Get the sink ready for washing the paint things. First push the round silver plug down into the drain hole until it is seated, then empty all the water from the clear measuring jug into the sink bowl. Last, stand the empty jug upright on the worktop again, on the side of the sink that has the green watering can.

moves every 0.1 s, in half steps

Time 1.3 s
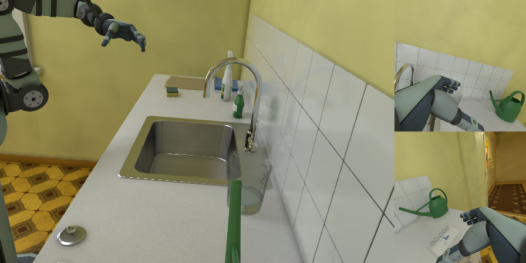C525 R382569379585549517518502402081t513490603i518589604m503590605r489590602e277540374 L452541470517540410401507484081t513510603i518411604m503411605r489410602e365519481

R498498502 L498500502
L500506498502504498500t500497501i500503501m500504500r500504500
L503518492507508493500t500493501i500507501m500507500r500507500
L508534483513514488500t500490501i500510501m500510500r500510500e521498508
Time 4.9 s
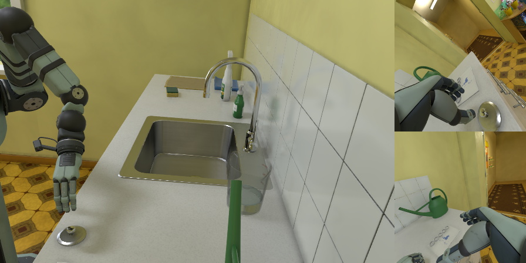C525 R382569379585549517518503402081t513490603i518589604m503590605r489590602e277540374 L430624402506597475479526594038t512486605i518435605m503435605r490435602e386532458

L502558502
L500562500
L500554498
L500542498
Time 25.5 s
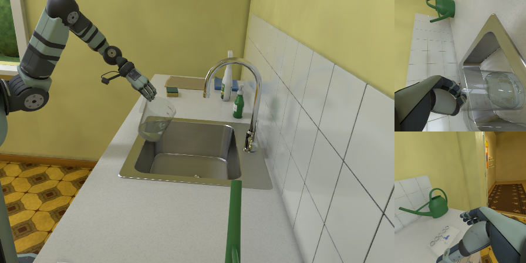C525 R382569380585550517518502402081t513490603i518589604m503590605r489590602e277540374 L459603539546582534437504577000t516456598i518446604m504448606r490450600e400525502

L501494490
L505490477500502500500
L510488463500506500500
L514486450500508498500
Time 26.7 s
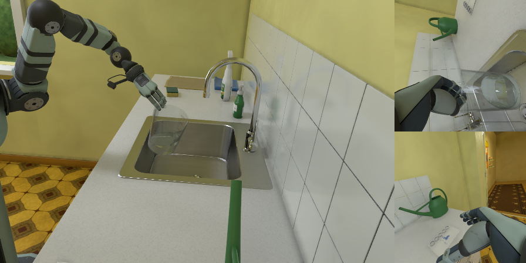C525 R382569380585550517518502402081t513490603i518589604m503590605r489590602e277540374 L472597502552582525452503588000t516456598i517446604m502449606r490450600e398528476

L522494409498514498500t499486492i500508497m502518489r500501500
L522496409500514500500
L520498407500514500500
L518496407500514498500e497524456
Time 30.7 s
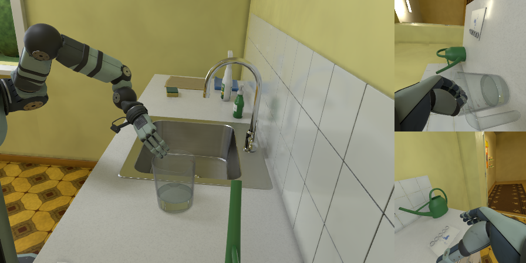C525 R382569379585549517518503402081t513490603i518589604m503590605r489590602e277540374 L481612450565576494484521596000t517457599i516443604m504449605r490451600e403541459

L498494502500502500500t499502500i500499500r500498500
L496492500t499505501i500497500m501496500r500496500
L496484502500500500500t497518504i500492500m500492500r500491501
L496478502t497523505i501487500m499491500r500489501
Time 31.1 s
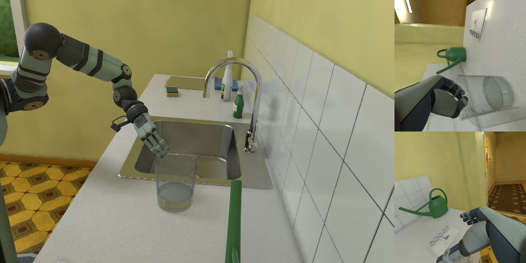C525 R382569379585549517518502402081t513490603i518589604m503590605r489590602e277540374 L480611450565576494485521597010t516464600i516439605m505445605r490446601e403540459

L498472502500500502500t497523504i501485500m499490500r500488501
L500476502499498506500t498519502i501488500m499488500r500487501
L503482506497498510500t499515501i500490500m499487500r500487501
L503488508497498512500t500514500i500491500m500488499r500487500
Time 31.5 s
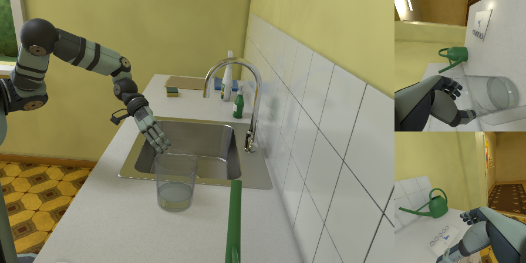C525 R382569379585549517518502402081t513490603i518589604m503590605r489590602e277540374 L481606450562578494483521596051t513489604i517423605m503430606r490430602e401538460

L505494509496496517500t500513500i500490500m500489500r500488500
L505498509496496519500i500494500m500492500
L503498510496496517500i500499500
L503498510496496517500t500502500
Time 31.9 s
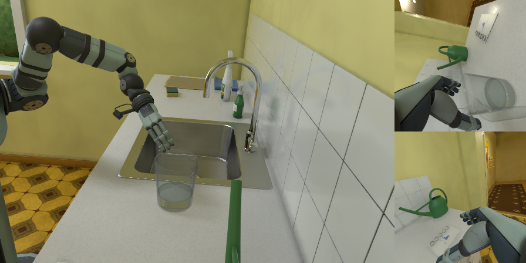C525 R382569379585549517518503402081t513490603i518589604m503590605r489590602e277540374 L481606452552585493478521595073t513502604i517414605m503419605r490418602e403537463

L505498507494496517500i500502500
L505500509494496519500i500502500
L505500509496496517500i500502500
L503502510496496517500i500502500e515498524
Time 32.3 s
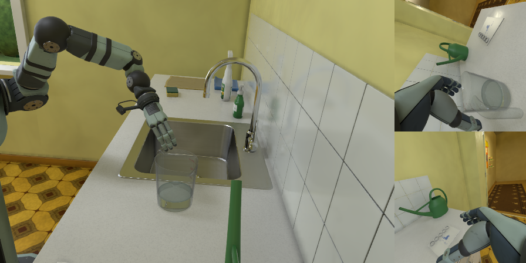C525 R382569379585549517518502402081t513490603i518589604m503590605r489590602e277540374 L483606454541591491472522594073t513503604i517417605m503419605r490418602e406537467

L503506508496498517500i500502500e518496530
L503514508496498515500e519502526
L502524504497498510500e519510512
L500532502
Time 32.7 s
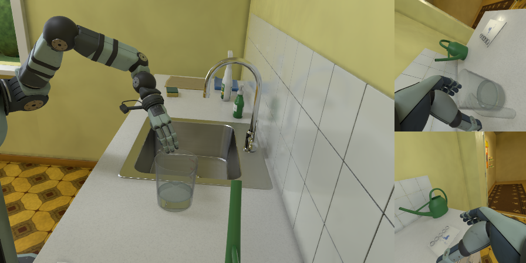C525 R382569380585549517518502402081t513490603i518589604m503590605r489590602e277540374 L483610455531594489469521593072t513503604i517419605m503419605r490418602e410538472

L498534500
L498534502
L496528502
L496520502
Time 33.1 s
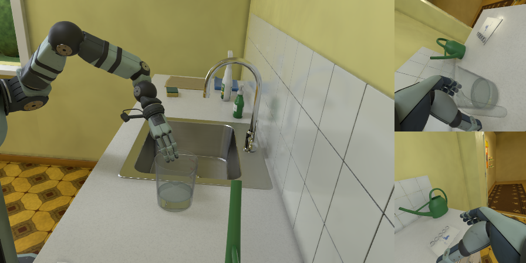C525 R382569379585549517518503402081t513490603i518589604m503590605r489590602e277540374 L483617455531595489468521593072t513503604i517419605m503419605r490418602e413540472

L498508500
hold
hold
hold
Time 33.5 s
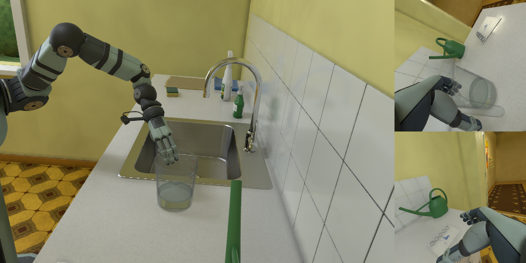C525 R382569379585549517518502402081t513490603i518589604m503590605r489590602e277540374 L483618455531594489468521593072t513503604i517419605m503419605r490418602e414541471

L494498503500496500500
L490500503500490500500
L488500501500482500500
L486500500500478500500
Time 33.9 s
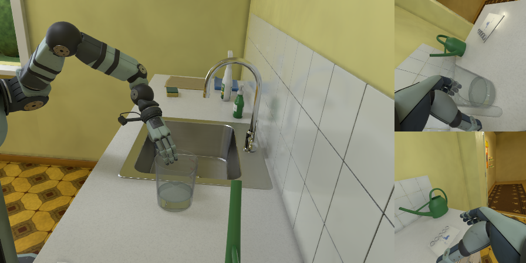C525 R382569380585549517518502402081t513490603i518589604m503590605r489590602e277540374 L482618455531595492462521590072t513503604i517419605m503419605r490418602e411540469

L486498498500476500500
L488498497500476498500
L492500497500482498500
L494500499500488500500
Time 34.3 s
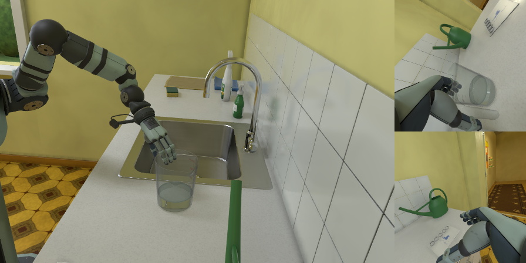C525 R382569379585549517518503402081t513490603i518589604m503590605r489590602e277540374 L480618454533594497448521583072t513503604i517419605m503419605r490418602e405539463

hold
L498498502500498500500
hold
hold
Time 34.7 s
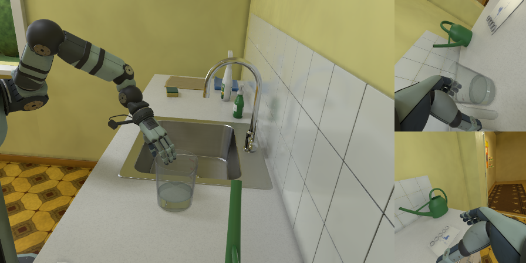C525 R382569379585549517518502402081t513490603i518589604m503590605r489590602e277540374 L480618454533595498446521581072t513503604i517418605m503419605r490418602e403539462

hold
hold
hold
L500500502
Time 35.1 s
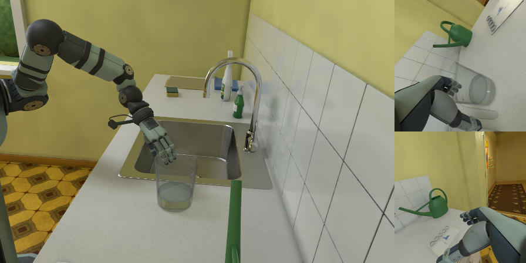C525 R382569379585549517518502402081t513490603i518589604m503590605r489590602e277540374 L480618454533595498446521581072t513503604i517418605m503419605r490418602e403539462

hold
hold
hold
L500498504t500496500i500504500m500503500r500503500
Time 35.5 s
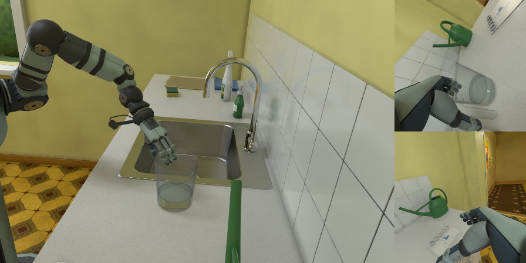C525 R382569379585549517518502402081t513490603i518589604m503590605r489590602e277540374 L480619455533595498446521582072t513503604i517418605m503419605r490418602e404539462

L505498506t500495500i500505500m500505500r500504500
Lt500495500i500505500m500505500r500505500
Lt500495500i500505500m500505500r500505500
Lt500495500i500505500m500505500r500505500
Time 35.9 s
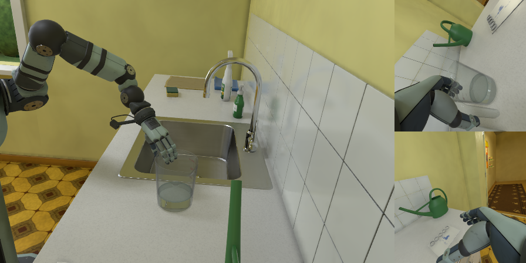C525 R382569379585549517518502402081t513490603i518589604m503590605r489590602e277540374 L481619455533595498446521582060t513497604i517425605m503424605r490424602e404539463

Lt500495500i500505500m500505500r500505500
Lt500495500i500505500m500505500r500505500
Lt500495500i500505500m500505500r500505500
Lt500496500i500505500m500505500r499500500
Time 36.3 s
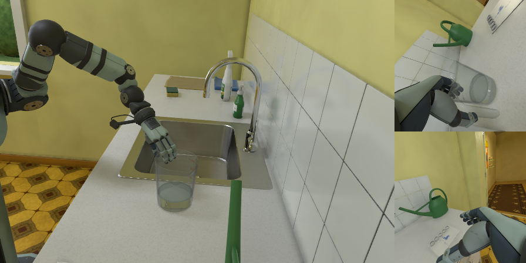C525 R382569379585549517518503402081t513490603i518589604m503590605r489590602e277540374 L481619455533595498446521582048t513491604i517431605m504430605r490429602e404539463

Lt500496500i500505500m500505500r500499500
Lt500499500i501500500m500501500r500500499
Lt501486498i500507499m500503499r500502500
Lt502473494i500514498m500507498r500504500
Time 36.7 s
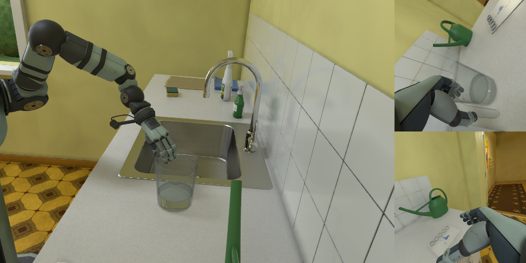C525 R382569379585549517518502402081t513490603i518589604m503590605r489590602e277540374 L481619455533595498446521582045t513490604i518433605m504432605r490428602e404539463

Lt503464490i500520496m500511497r500506500
Lt502466490
Lt502465489i500521495m500513497
hold
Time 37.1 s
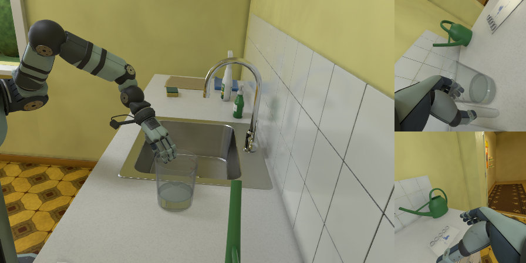C525 R382569379585549517518502402081t513490603i518589604m503590605r489590602e277540374 L481619455532595498446520582042t513488604i518434605m504433605r490429602e404539462

Li499521495
L498496502
L498488502
L498476502
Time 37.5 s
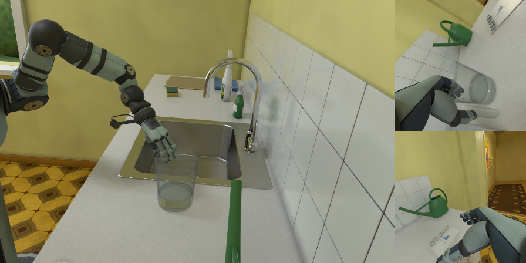C525 R382569379585549517518503402081t513490603i518589604m503590605r489590602e277540374 L481618455532595498446520582042t513488604i517434605m503433605r489430602e404539463

L498468500
L496468500
L496476500
hold
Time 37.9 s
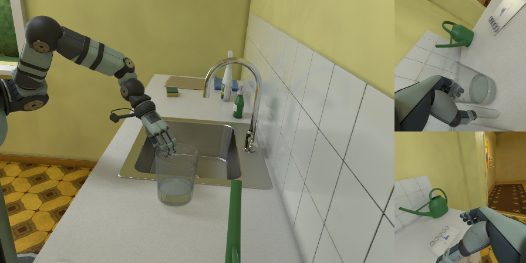C525 R382569379585549517518502402081t513490603i518589604m503590605r489590602e277540374 L481613455532595498446520582042t513489604i517434605m503433605r489430602e402537463

hold
hold
L491494513496498498500
L483490528
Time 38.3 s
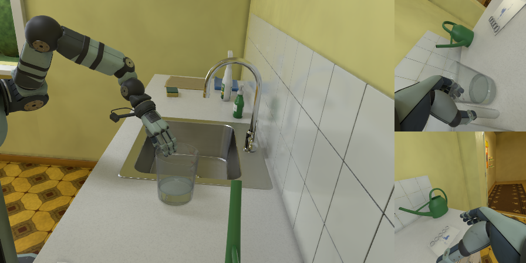C525 R382569379585549517518503402081t513490603i518589604m503590605r489590602e277540374 L481613456532595498445520581042t513489604i517434605m503433605r489430602e402536464

L475486549498498496500
L469484566500496498500
L461482581500494500500e493480531
L454482592500494500500
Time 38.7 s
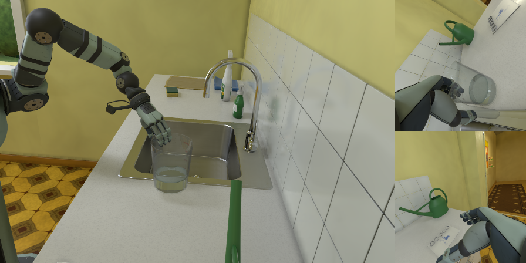C525 R382569380585549517518502402081t513490603i518589604m503590605r489590602e276540374 L475611468532595499443520580042t513489604i517434605m503433605r489430602e400532469

L451482598502494500500
L451484600502494502500
L451486602502494504500
L451488602505494506500
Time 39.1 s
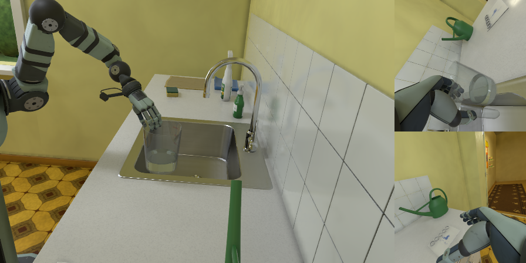C525 R382569380585549517518502402081t513490603i518589604m503590605r489590602e277540374 L465608489531595502440518578042t513489604i517434605m503433605r489430602e398526481

L451490600505492506500
L451490600507492505500e491486545
L451490600507494505500
L451488598506494503500
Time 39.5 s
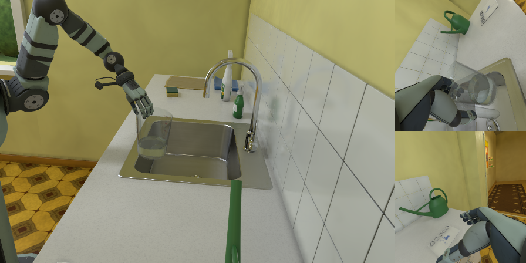C525 R382569379585549517518503402081t513490603i518589604m503590605r489590602e277540374 L455607510526596508436511576042t513489604i517434605m503433605r489430602e396523492

L453488598504494504500
L454490594505494506500e493496545
L459492581504494504500e511504529
L465492564504494504500e514506521
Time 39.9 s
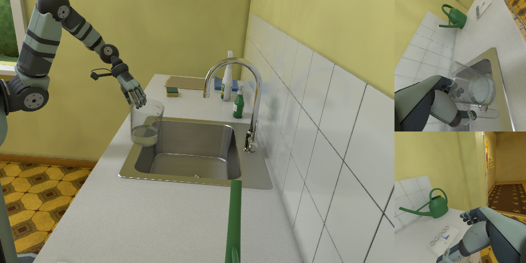C525 R382569380585549517518502402081t513490603i518589604m503590605r489590602e277540374 L446606529523597513432506573042t513489604i517434605m503433605r489430602e395522501

L477492545
L483494530
L490494515
hold
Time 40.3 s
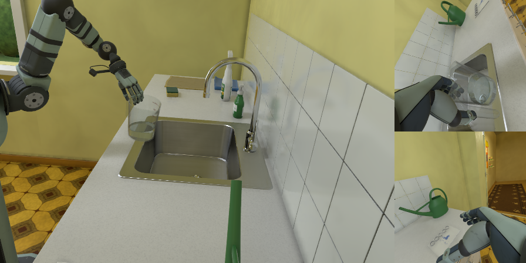C525 R382569380585550517518502402081t513490603i518589604m503590605r489590602e277540374 L443605536521597515431504572042t513489604i517434605m503433605r489430602e396523505

L496496498500500500500
hold
hold
hold
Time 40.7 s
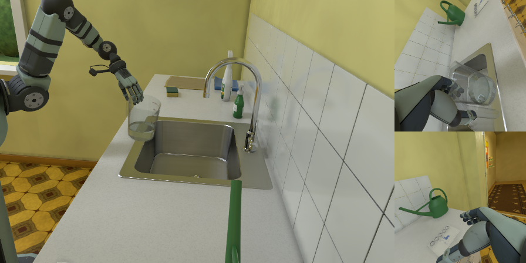C525 R382569379585550517518502402081t513490603i518589604m503590605r489590602e277540374 L443605536520597515431503572042t513489604i517434605m503433605r489430602e396523505

hold
L496494500
L496494500
hold
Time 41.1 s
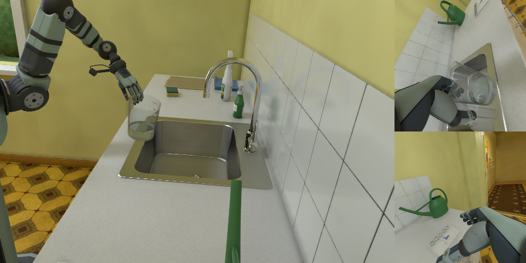C525 R382569380585549517518502402081t513490603i518589604m503590605r489590602e277540374 L443605536520597515431503572042t513489604i517434605m503433605r489430602e396522505

hold
L500490496504500502500
L503484494511500507500
L507478487518500514500
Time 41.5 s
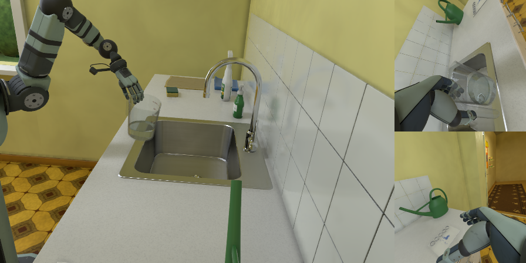C525 R382569380585549517518502402081t513490603i518589604m503590605r489590602e277540374 L444604536518597519431498573042t513489604i517434605m503433605r489430602e396522501

L510474483520500520500
L514470478525500523500
L516472478527498523500
L519476476527498523500
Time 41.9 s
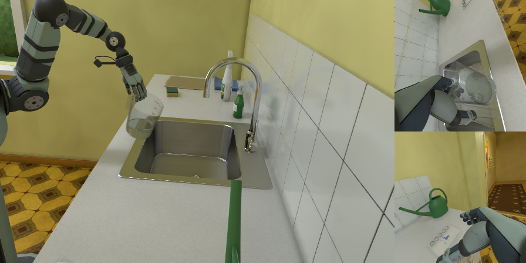C525 R382569379585549517518502402081t513490603i518589604m503590605r489590602e277540374 L446599532501593536433474570042t513488604i517434605m503433605r489430602e398525485

L521482475525500525500
L523488473525500525500
L523490471527500523500
L523492471525500521500
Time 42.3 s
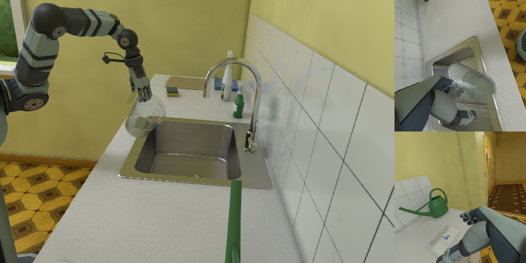C525 R382569380585550517518502402081t513490603i518589604m503590605r489590602e277540374 L451597528485583553441449562042t513488604i517434605m503433605r489430602e402531474

L521494473522500520500
L518498478520500518500
L516502480518500516500
L516504480516500516500
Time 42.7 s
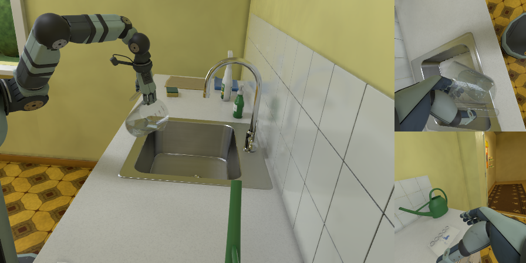C525 R382569379585549517518502402081t513490603i518589604m503590605r489590602e277540374 L455596523474571565449432553042t513488604i517434605m503433605r489430602e405536468

L516504480516500516500
L516506480516500514500t501464489m500511498r500506499
L516508480518500514500
L516508480518500516500
